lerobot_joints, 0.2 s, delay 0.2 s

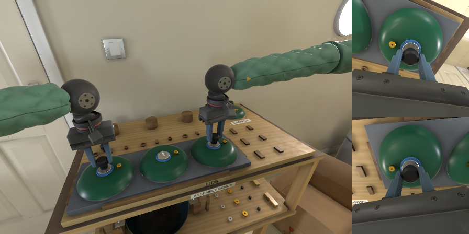R joints 111 40 -101 123 -76 83 -108, 610 -70 111, 0 0 -100, -16 99 0, 34. L joints 125 63 -118 126 104 -85 64, 612 315 112, 0 0 -100, -10 100 0, 34. Torso joints 473. Base. Camera 182 187 455, 85 -23 -47, -28 -96 -4
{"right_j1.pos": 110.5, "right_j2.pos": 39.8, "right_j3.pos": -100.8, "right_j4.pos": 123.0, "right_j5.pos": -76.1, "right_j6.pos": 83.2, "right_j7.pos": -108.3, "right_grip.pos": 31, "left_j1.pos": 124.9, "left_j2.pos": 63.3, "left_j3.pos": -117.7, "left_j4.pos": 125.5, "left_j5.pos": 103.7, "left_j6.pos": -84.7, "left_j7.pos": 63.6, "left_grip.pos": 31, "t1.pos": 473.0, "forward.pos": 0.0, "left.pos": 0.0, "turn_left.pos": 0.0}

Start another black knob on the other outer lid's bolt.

{"right_j1.pos": 114.0, "right_j2.pos": 39.2, "right_j3.pos": -104.9, "right_j4.pos": 123.0, "right_j5.pos": -74.7, "right_j6.pos": 80.4, "right_j7.pos": -56.7, "right_grip.pos": 22, "left_j1.pos": 122.8, "left_j2.pos": 63.7, "left_j3.pos": -115.4, "left_j4.pos": 125.5, "left_j5.pos": 103.2, "left_j6.pos": -85.6, "left_j7.pos": 20.1, "left_grip.pos": 22, "t1.pos": 472.6, "forward.pos": 0.0, "left.pos": 0.0, "turn_left.pos": 0.0}
